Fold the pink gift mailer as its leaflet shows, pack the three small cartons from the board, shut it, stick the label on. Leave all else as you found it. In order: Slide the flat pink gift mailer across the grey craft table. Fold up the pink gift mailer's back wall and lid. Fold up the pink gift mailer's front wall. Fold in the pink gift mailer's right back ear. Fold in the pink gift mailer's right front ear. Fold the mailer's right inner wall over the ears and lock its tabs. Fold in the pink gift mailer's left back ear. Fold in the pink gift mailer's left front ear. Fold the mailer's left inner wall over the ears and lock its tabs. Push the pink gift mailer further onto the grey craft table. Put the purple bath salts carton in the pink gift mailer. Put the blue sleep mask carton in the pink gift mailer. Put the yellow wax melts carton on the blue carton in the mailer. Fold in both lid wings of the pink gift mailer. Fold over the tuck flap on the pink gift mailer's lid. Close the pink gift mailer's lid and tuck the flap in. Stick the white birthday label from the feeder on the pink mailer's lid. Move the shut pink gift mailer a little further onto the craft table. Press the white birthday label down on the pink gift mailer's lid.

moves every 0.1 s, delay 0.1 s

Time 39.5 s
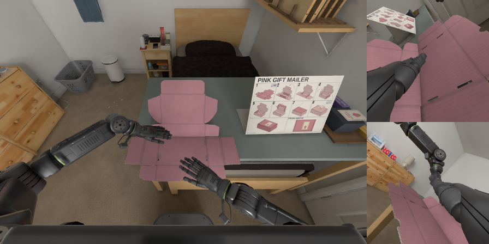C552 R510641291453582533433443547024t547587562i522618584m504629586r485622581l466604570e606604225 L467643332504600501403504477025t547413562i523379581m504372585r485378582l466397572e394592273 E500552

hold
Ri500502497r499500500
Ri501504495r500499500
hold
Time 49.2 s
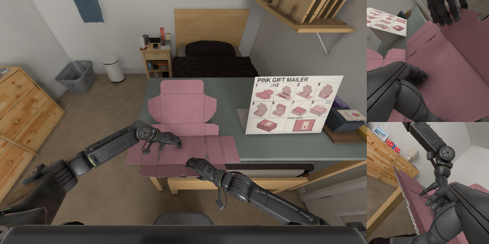C552 R510646301460588527428452551059t515501604i518573605m503573605r490574602l477574592e605606237 L483655331503600502402503482081t512511603i518411604m501411605r489409602l477412586e406601278 E500552

R497476539492499488500t494509501
R497486543492499488500 Lt502498500
R497497544493499490500t495509500 Lm505497501
R498506544494500491500
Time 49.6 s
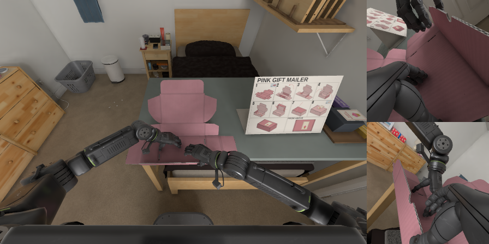C552 R509640313472594519423466554057t513504605i518573605m503573605r490574602l477574592e604606252 L483655332503600502402504482081t513511603i518411604m502411605r489409602l477412586e406601278 E500552

R499513539496500494500t495508500 Lm505497501
R500516532 Lt502497501
R500513521 Lt502496501
R501505509 Lt502495501
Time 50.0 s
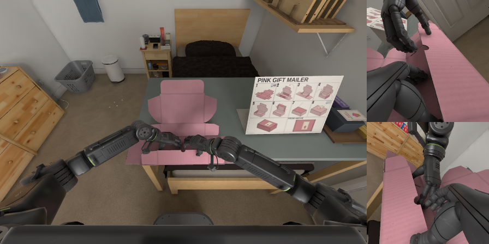C552 R509643324479597514421474556055t513506605i518573605m503573605r490574602l477574592e599606263 L483655331503600502402503482081t513511603i518411604m503410605r489409602l477412586e407601278 E500552

R501494489502499501500
R503482473502500502500 Lt502496500
R512469468501501502500t493507499
R524461472500503500500 L501510497t502496501m502500501
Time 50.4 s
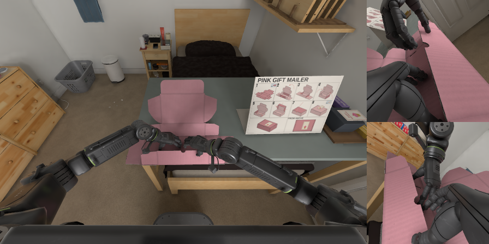C552 R510641320478596515421473556052t511509605i518573605m503573605r490574602l477574592e600606262 L483654331503600501402503482081t513510603i518411604m505408605r489409602l477412586e407601278 E500552

R539466487499503498500t497502499 Lm502501501
R550476501498503497500t499499499 Lm501502501
R557486512497502497500t503495500
R559493519497502497500t505494500 Lt501495501
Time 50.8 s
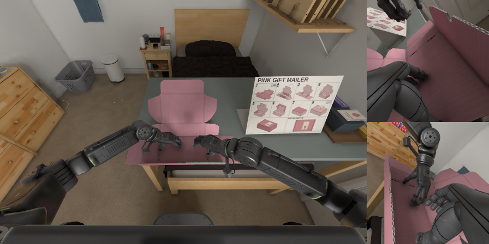C552 R522631316480597515423475559049t508511604i518573605m503573605r490574602l477574592e610597257 L483655331503600501402503482081t513511602i518411604m505409605r489409602l477412586e406601278 E500552

R559497522498502497500 Lm501501502
R559498523498503497500 Lm501502502
R560499524498503497500
R559500526497503497500
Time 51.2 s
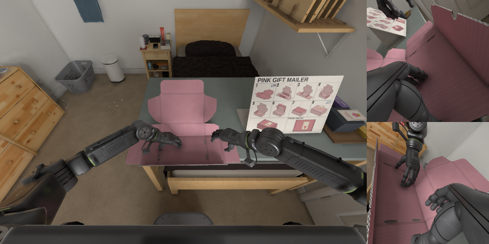C552 R541630323484598513423479561054t512506604i518573605m503573605r490574602l477574592e620583255 L483655331503600501402503482081t513511602i518411604m504408605r489409602l477412586e406601278 E500552

R554505532496503498500 Lm500503502
R547510538495504499500
R538517546493505500500 Lm500503502
R529520548493505500500 Lm501504502
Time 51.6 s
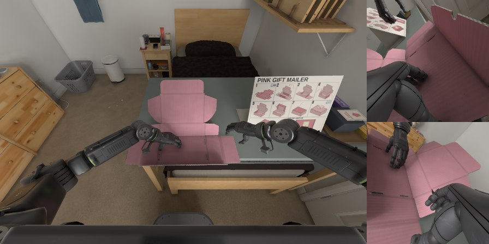C552 R558631334486599508425484565054t512506604i518573605m503573605r490574602l477574592e622576255 L483655331503600501402503482081t512511602i518411604m504409605r489409602l477412586e406601278 E500552

R517516536494504500500
hold
R502504507 Lm500504502
hold
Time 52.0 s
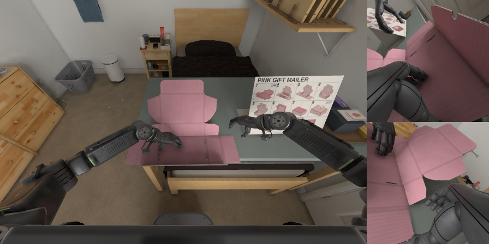C552 R564636344486599503428488568054t512506604i518573605m503573605r490574602l477574592e618582262 L483655331503600501402503482081t513511602i518411604m504409605r489409602l477412586e406601277 E500552

Lm500505502
Lm500505502
hold
hold
hold
Lm500506502
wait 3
Lt502495501
hold
hold
Lm500507502
hold
Lm500507503
hold
Lm500507503
hold
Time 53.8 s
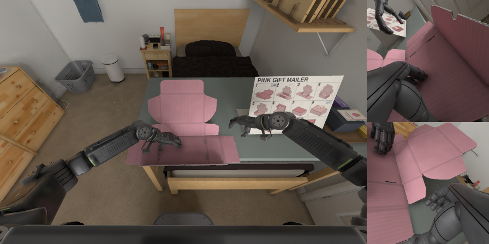C552 R564636345486599503428488569054t512506604i518573605m503573605r490574602l477574592e617583263 L483655331503600501402503483081t513511602i518411604m503410605r489409602l477412586e406601278 E500552

hold
hold
Lm500508502
hold
hold
hold
Lm500508503
hold
hold
hold
Lm500509502
hold
hold
hold
hold
hold
Lm500509503
hold
hold
hold
hold
hold
Lm500510502
hold
hold
hold
hold
Lm500510503
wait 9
R503511513498500499500
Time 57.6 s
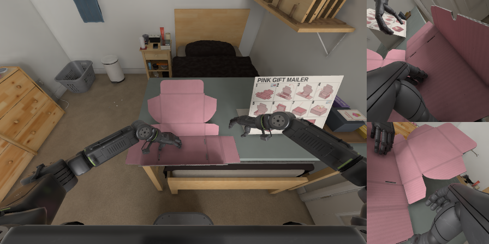C552 R564636345486599503428488569054t512506604i518573605m503573605r490574602l477574592e617583263 L483655331503600501402504483081t513511602i518411604m503410605r489409602l477412586e406601278 E500552

R504523525496501499500 Lm500511502
R498532532494501499500
R488535532493500499500
R475533525494499498500 Lm500511503
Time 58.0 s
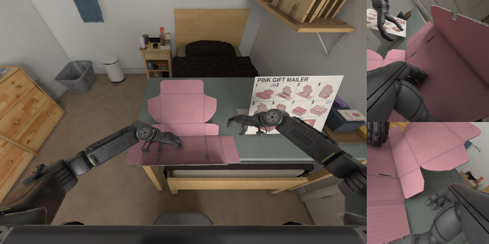C552 R564643352487599498429492570054t512506604i518573605m503573605r490574602l477574592e612587268 L483655331503600501402504483081t513512602i518411604m503410605r489409602l477412586e406601278 E500552

R466528516495498498500e469514528
R468519501496499499500
R475510490
R482505482
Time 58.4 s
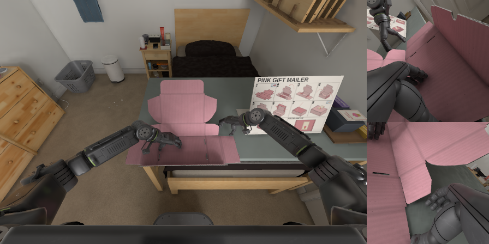C552 R555652356488599492428497569054t512506604i518573605m503573605r490574602l477574592e602593277 L483655331504600501402504483081t513511602i518411604m503410605r489409602l477412586e406601277 E500552

R486502476
R489495466503501499500
R488487457505502497500
R479482453508503495500
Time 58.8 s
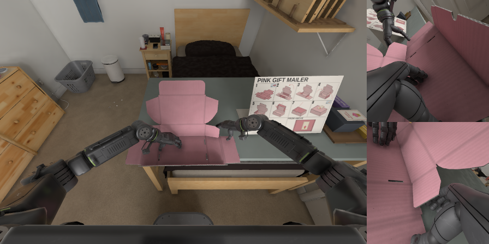C552 R551652347489599493428497570054t512506604i518573605m503573605r490574602l477574592e605593273 L483655331504600501402504483081t513511602i518411604m503411605r489409602l477412586e406601277 E500552

R468481457508504495500
R458484468506507495500
R453488480504511496500
R454492493501516496500
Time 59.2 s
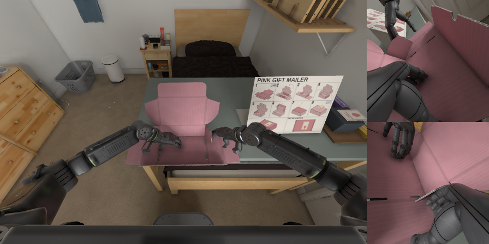C552 R541647335495600501432495573054t512506604i518573605m503573605r490574602l477574592e611591265 L483655331503600502402504483081t513511602i518411604m503411605r489409602l477412586e406601278 E500552

R458494502498521496500
R461498509496524496500
R464502514495524497500 Lm500510502
R468506518495523497500 Lt502495501
